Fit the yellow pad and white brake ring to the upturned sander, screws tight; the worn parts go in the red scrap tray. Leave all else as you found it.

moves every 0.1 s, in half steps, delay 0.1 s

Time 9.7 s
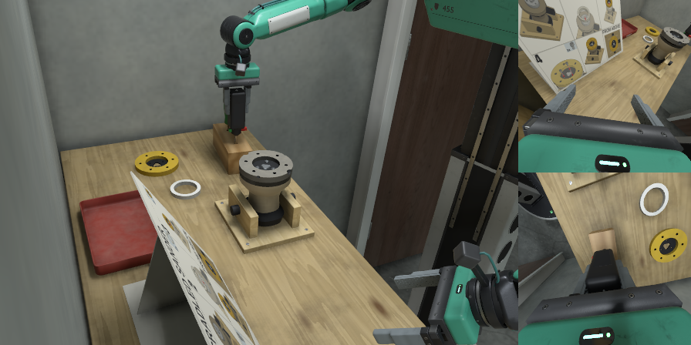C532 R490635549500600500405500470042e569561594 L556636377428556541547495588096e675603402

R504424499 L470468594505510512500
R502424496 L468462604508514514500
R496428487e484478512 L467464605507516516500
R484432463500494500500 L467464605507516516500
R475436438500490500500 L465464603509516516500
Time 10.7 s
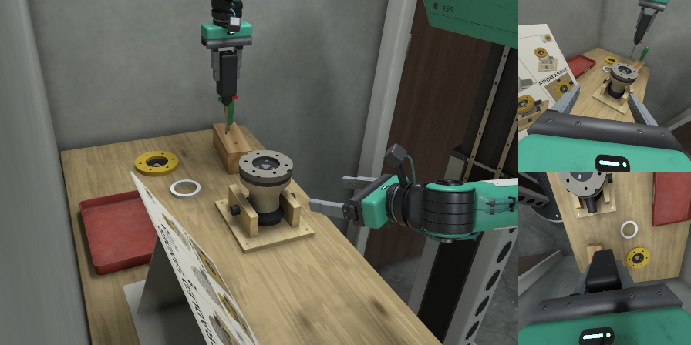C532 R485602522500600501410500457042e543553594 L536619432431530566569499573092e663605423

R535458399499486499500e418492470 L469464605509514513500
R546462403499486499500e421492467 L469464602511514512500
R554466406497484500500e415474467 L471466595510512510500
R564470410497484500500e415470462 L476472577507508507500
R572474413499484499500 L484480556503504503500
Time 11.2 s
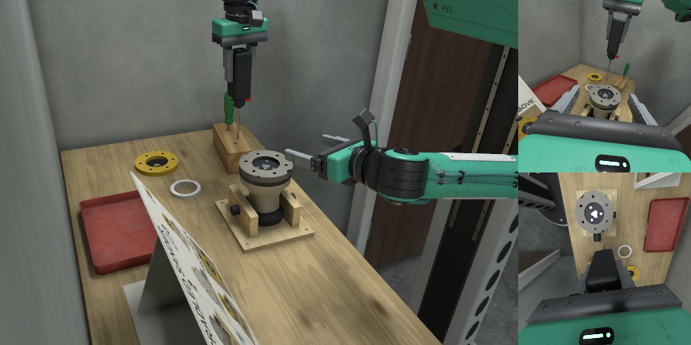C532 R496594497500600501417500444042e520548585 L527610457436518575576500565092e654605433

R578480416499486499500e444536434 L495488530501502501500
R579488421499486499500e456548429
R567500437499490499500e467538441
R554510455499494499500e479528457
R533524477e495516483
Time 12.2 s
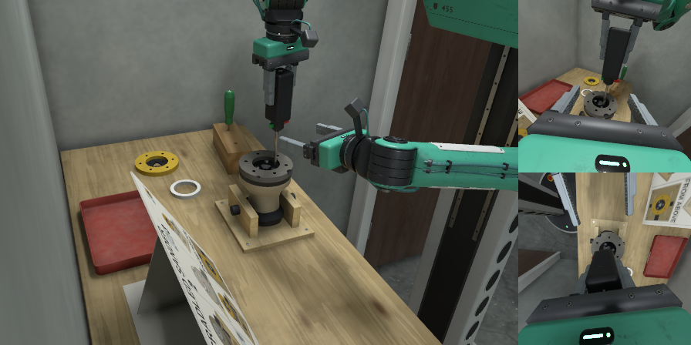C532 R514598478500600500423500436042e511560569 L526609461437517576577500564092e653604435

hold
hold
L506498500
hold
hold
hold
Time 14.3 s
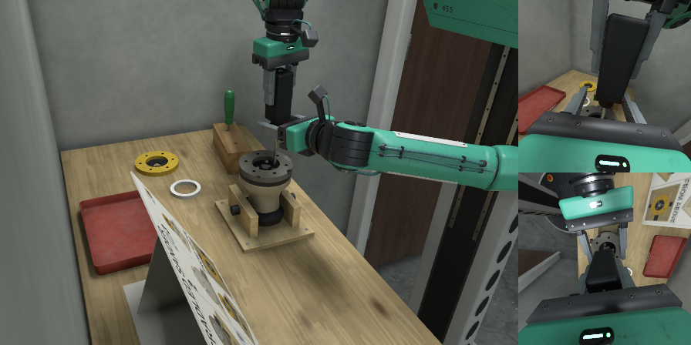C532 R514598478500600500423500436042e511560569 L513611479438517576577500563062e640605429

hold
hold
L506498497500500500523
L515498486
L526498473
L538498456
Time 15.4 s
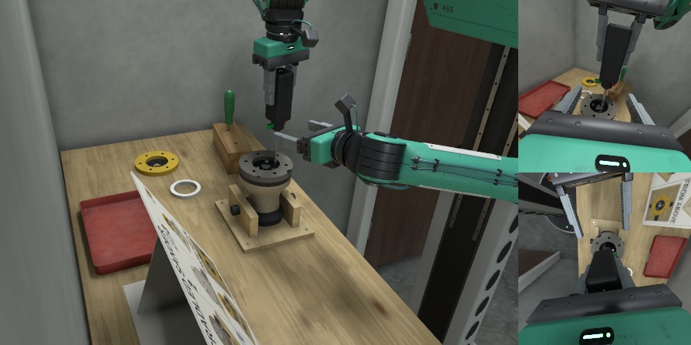C532 R515598478500600500423500436042e511560569 L525609463438518576577500563085e653606420

L518492484
hold
L503498500
hold
R504498499
R501504499
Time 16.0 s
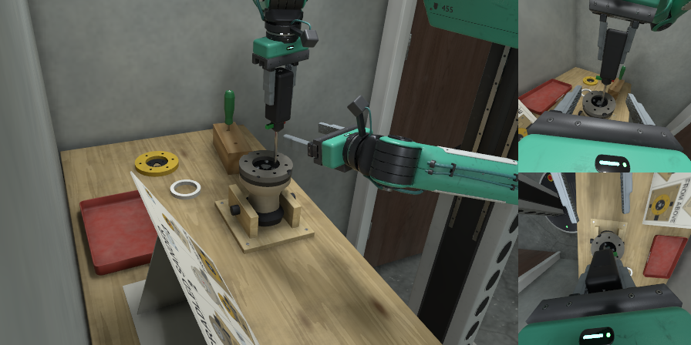C532 R514598478500600500423500436042e511560569 L528608461438518576577500563085e655606418

R500510497
R499512499
R501512499
R503512500
R504512499
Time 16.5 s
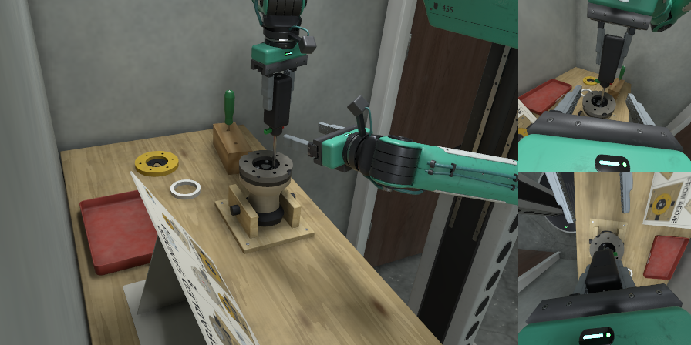C532 R514601478500600501423501436042e511560569 L528608461438518576577500563085e655606418

hold
hold
hold
hold
hold
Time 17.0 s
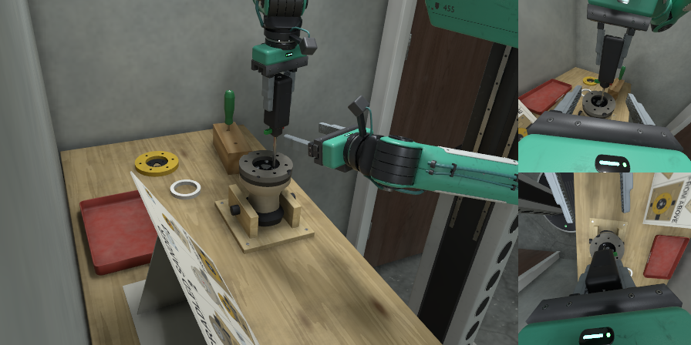C532 R514601478500600501423501436042e511560569 L528608460438518576577500563085e654606418

hold
R504512499
R504510499
hold
hold
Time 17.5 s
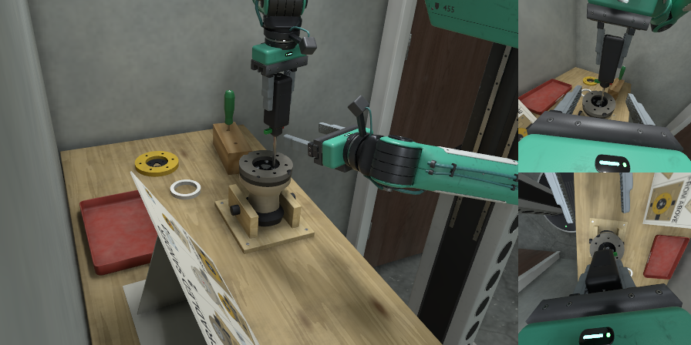C532 R514601478500600501423501436042e511561569 L528608460438518576577500563085e654606418

hold
hold
hold
hold
hold
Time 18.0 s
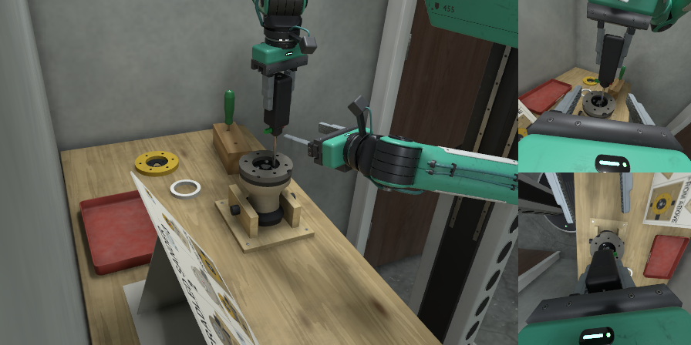C532 R514600478500600501423501436042e511560569 L528608461438518576577500563085e654606418

hold
R503510500
hold
hold
R504512499
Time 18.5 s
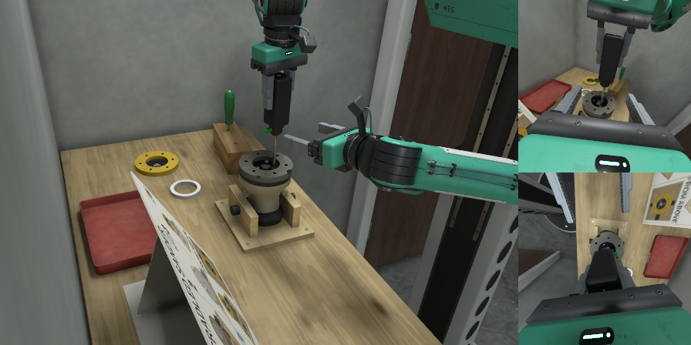C532 R514600478500600501423501436042e511560569 L528608461438518576577500563085e654606418

hold
R504510499
hold
hold
hold
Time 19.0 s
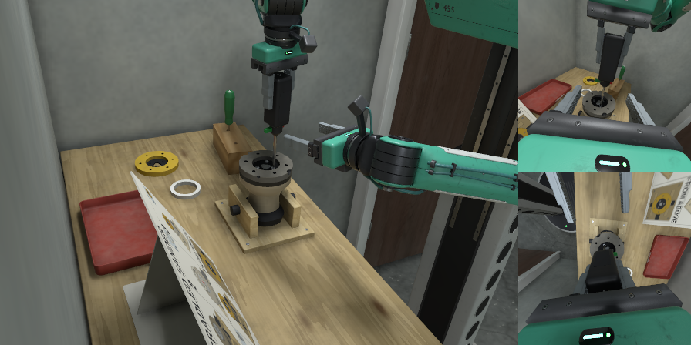C532 R514600478500600501423501436042e511560569 L528608460438518576577500563085e654606418

R504510499497500500500
hold
hold
hold
hold
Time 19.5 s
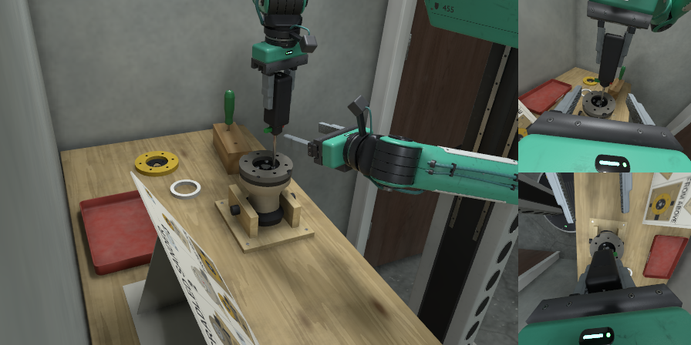C532 R514600478500600500423500436042e511560569 L528608461438518576577500563085e654606418

R501492501
R500476508496500498500
R492472527
R487482542
R489496541
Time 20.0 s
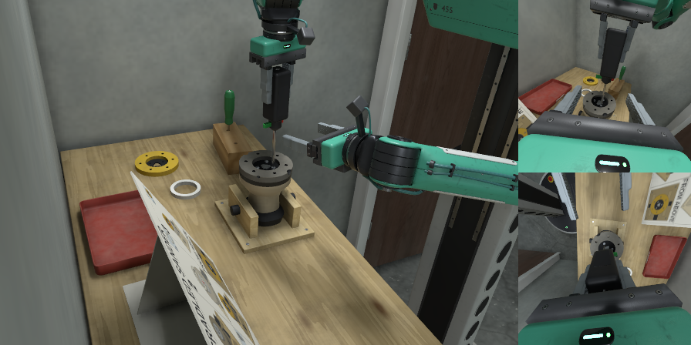C532 R513597480501600499423500436042e511555573 L527608460438518576577500563085e655606418

R492506527
R497506511
hold
hold
hold
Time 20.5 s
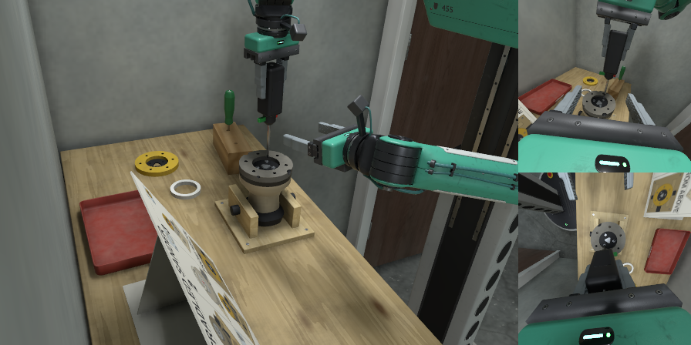C532 R510598486501600499423500436042e511546580 L528608460438518576577500563085e655606418

R504496502
hold
R504500502
R503508503
R503514503
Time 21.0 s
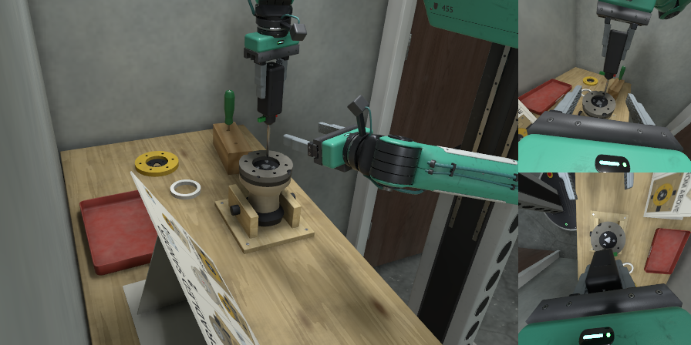C532 R510598487501600499423500436042e512546580 L528608461438518576577500563085e655606418

R501514501
R503510500
R504510499
R504512499
hold
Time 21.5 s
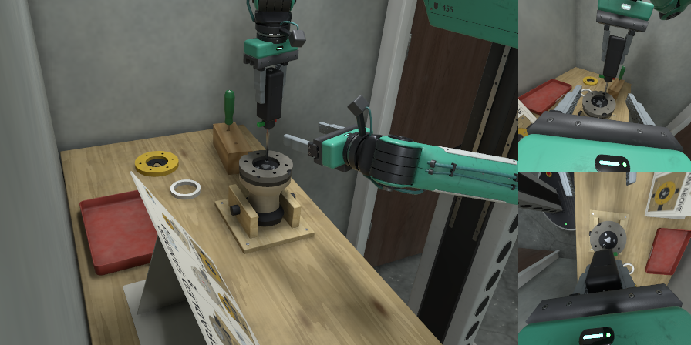C532 R510601487500600499423499436042e512547580 L528608461438518576578500563085e655606418

hold
hold
hold
hold
hold
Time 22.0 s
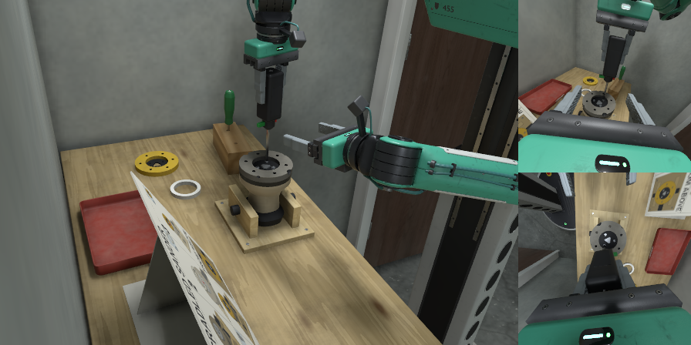C532 R510601487500600499423500436042e512547580 L528608461438518576577500563085e654606418

hold
R504510502
hold
hold
hold
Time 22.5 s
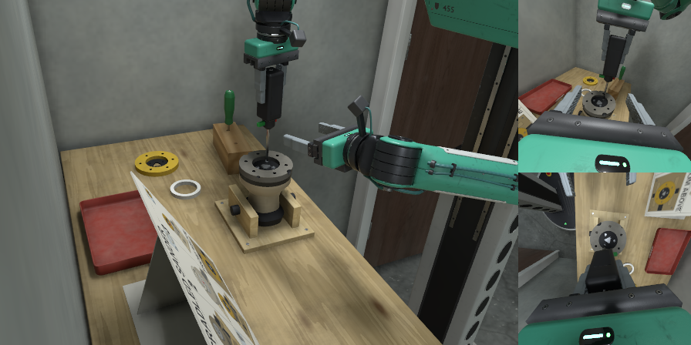C532 R510601487500600499423500436042e512546580 L528608461438518576577500563085e654606418

hold
hold
R503512500
hold
hold
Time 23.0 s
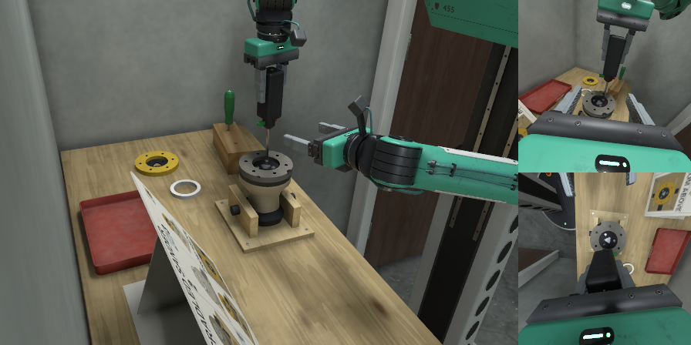C532 R510600487500600499423500436042e512546580 L528608460438518576577500563085e654606418

R503512500
hold
R503510500
hold
hold
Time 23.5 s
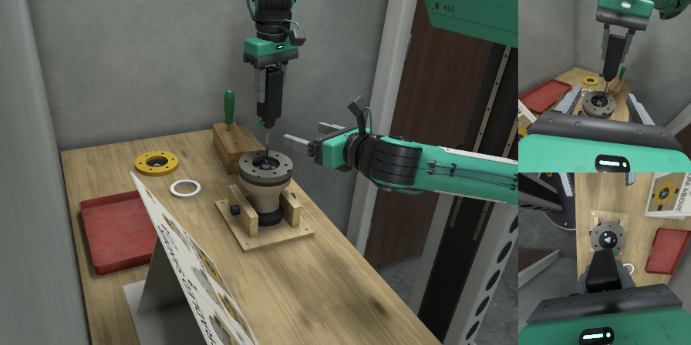C532 R510600487501600499423500436042e512546580 L528608461438518576577500563085e654606418

hold
hold
hold
hold
R503510500
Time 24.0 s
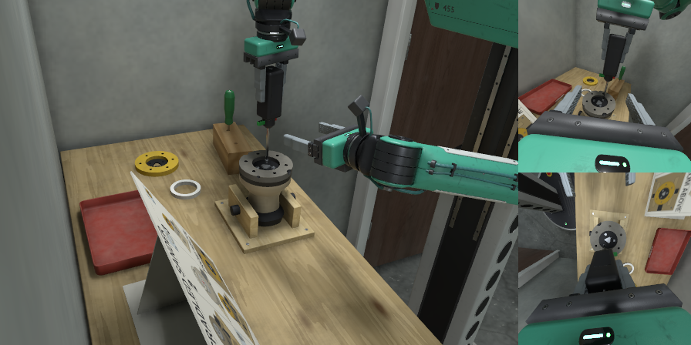C532 R510600487501600499423500436042e512546580 L528608460438518576577500563085e654606418

hold
hold
hold
hold
R503490497
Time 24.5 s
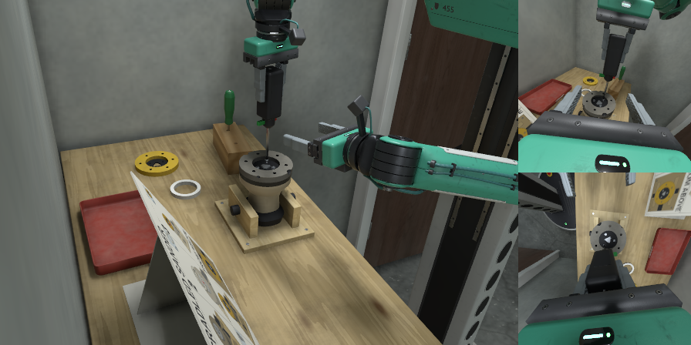C532 R510600487501600499423500436042e512546580 L528608460438518576577500563085e654606418

R499474493
R487468477501500501500
R480480461
R482496460
R487506471
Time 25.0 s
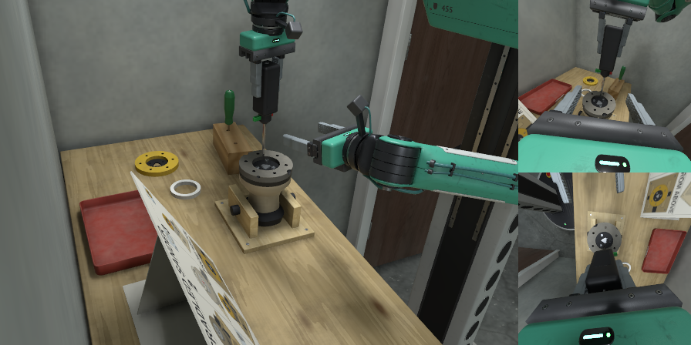C532 R506596482501600500423500436042e509554573 L528608461438518576577500563085e655606418

R496504487
R503500497
hold
hold
R501498499
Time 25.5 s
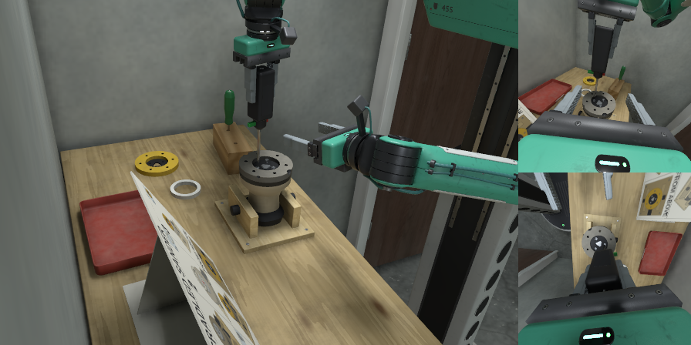C532 R505597479500600500423500436042e509555571 L528608461438518576577500563085e655606418

R500504500
R501512501
R503514503
R504512502
R504510499
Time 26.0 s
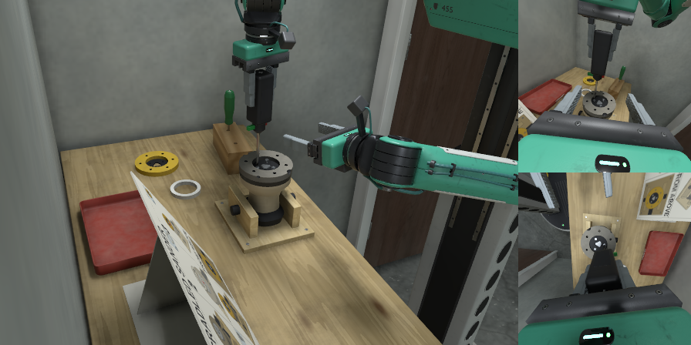C532 R505600480500600500423500436042e510556572 L528608460438518576577500563085e655606418

R504510499
R503512500
hold
hold
hold
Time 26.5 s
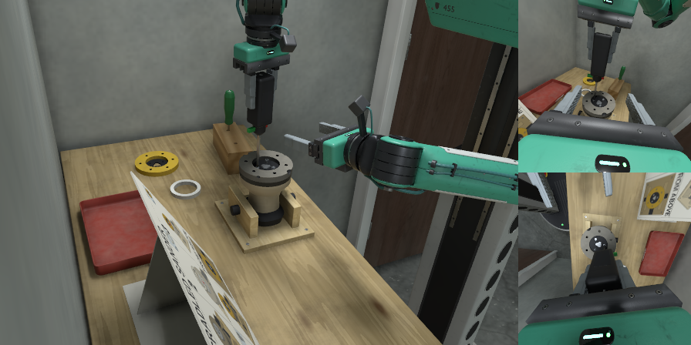C532 R505601479500600500423500436042e510556572 L528608460438518576577500563085e654606418

hold
hold
hold
R503512500
hold
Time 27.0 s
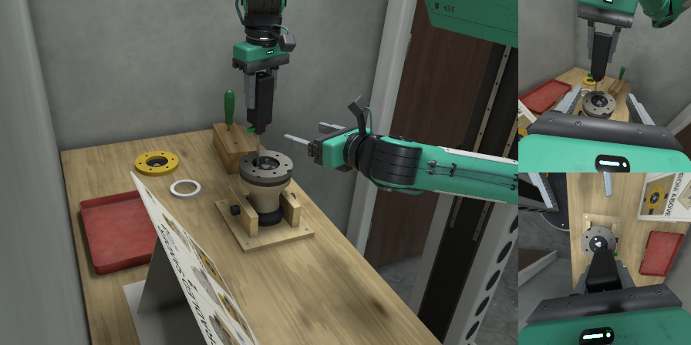C532 R505601479500600500423500436042e510556572 L528608460438518576577500563085e654606418

R503510500
hold
hold
hold
hold
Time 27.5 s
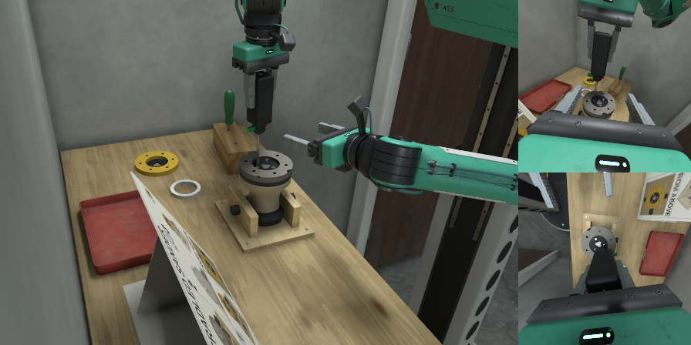C532 R505600479500600500423500436042e510556571 L528608461438518576577500563085e654606418

hold
hold
hold
R503512500
hold
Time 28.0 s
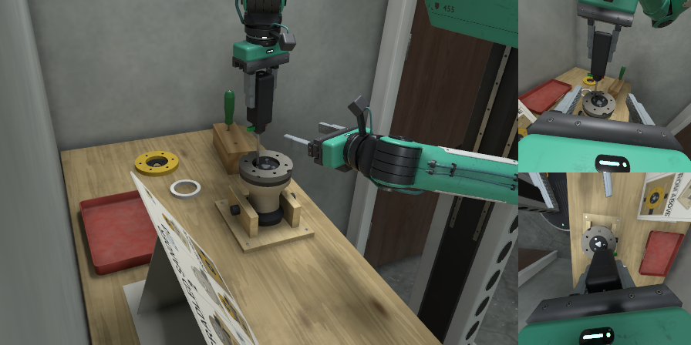C532 R505600479500600500423500436042e510556571 L528608460438518576577500563085e654606418

R503512500
R503510500
hold
hold
hold
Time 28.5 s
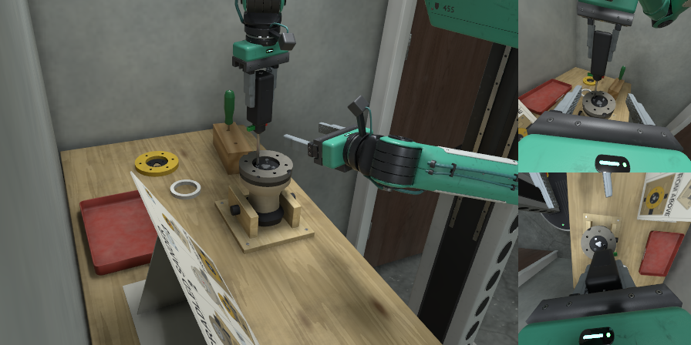C532 R505600479501600500423500436042e510556571 L528608460438518576577500563085e654606418

hold
hold
hold
hold
R503508500
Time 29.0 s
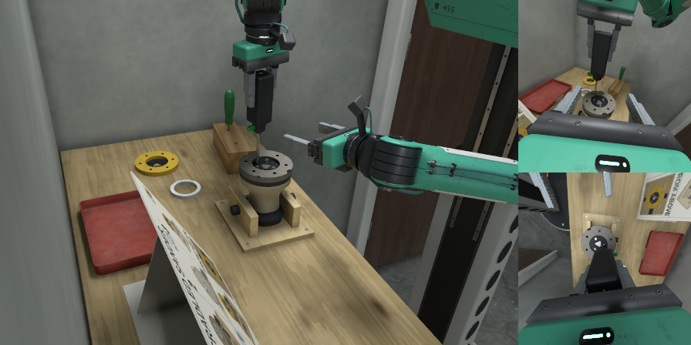C532 R505600479500600500423500436042e510556571 L528608461438518576577500563085e654606418

R503496500
R503482500
R504470502
R506466500
R506478500
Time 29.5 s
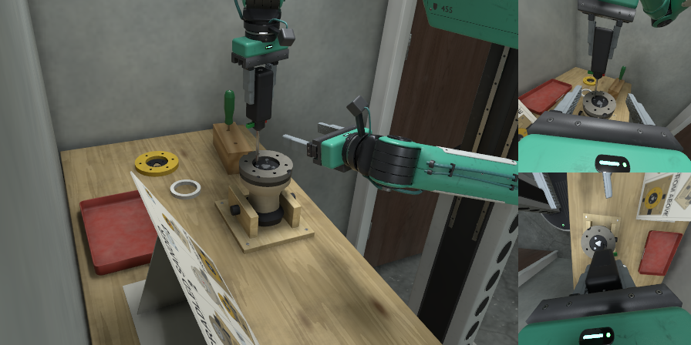C532 R504596480500600499423500436042e509555571 L527608460438518576577500563085e655606418

hold
hold
hold
hold
R501480507 L522498482
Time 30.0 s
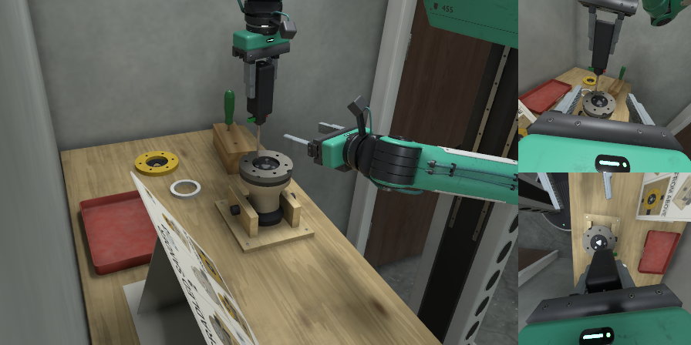C532 R505595480500600499423500436042e508554571 L528608461438518576577500563085e655606418

R499466520500502500500 L545498463
R496470545500506500500 L563498447
R493484566500510500500 L569496442
R492494565500510500500 L558498451
R493498548501506501500e493376539 L541498467
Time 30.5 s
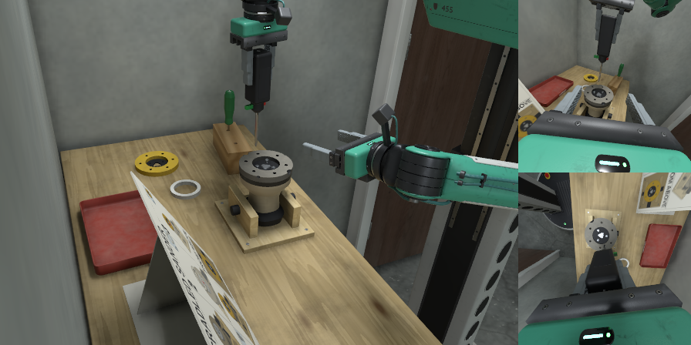C532 R503590488501600499421500439042e509540581 L538607451438518576577500563085e665605413

R493500537501506501500e474348510 L526498478501500501500
R495500527e457314483 L522498477
R499500523500504500500e466332475 L525498477
R499500525500506500500e485380478 L526500478
R497498532500506500500e501412486 L528498480
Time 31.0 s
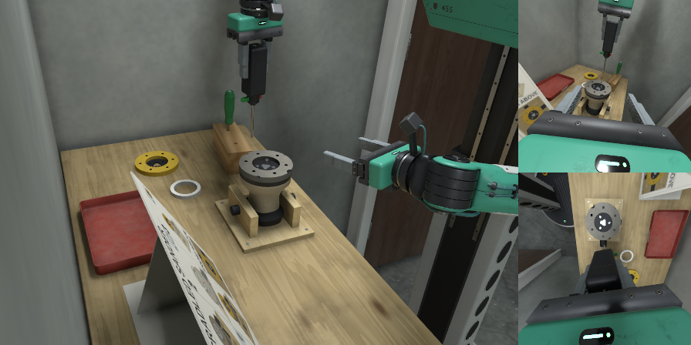C532 R501592498500600499418500443042e503496583 L547607443438517576577500563085e674604408

R492504554500508500500 L542496469
R487512580500514500500 L564498449
R482516598501518501500 L579498432
R482518604501518501500 L582498427
R484522603503516500500 L570496437e560474477
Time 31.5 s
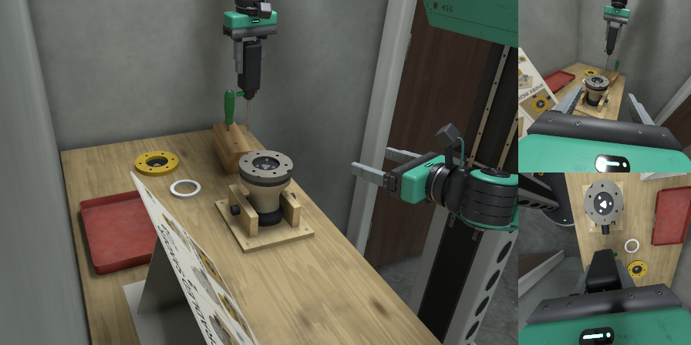C532 R497595516500600499412500453042e507469578 L561607431438517576577500563085e689598400

R481526603503516500500 L553498454
R481532603501518501500 L531498474
R481536600501518501500 L513498491500500500500
R486542584500514500500 L504500499
R491544566501510499500
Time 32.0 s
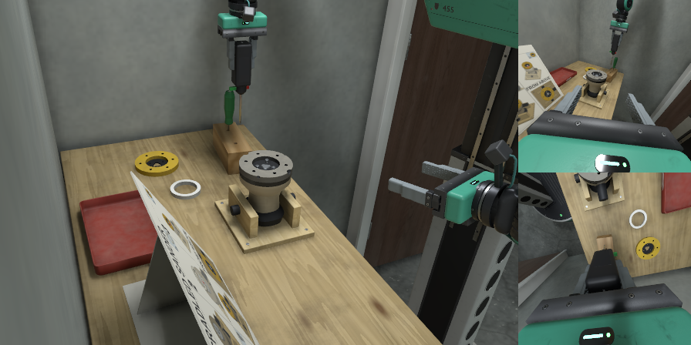C532 R492604542500600500406500467042e509465577 L570606422438517576577500563085e696595398

R497544541
R501542518
R503530503
R503512497
hold
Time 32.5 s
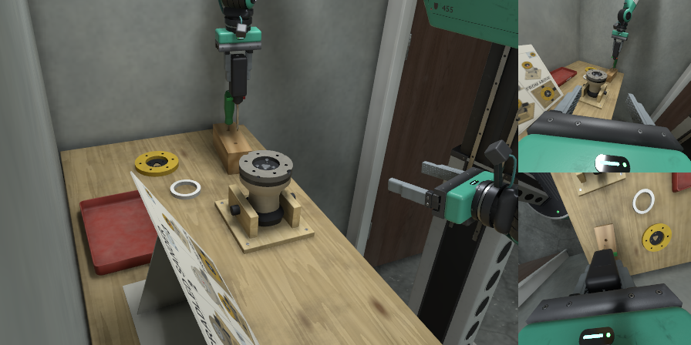C532 R490615550501600500405501469042e507474580 L570606422438517576577500563085e696595398

R504496499
hold
R502484493
R499468484499500501500
R498476483
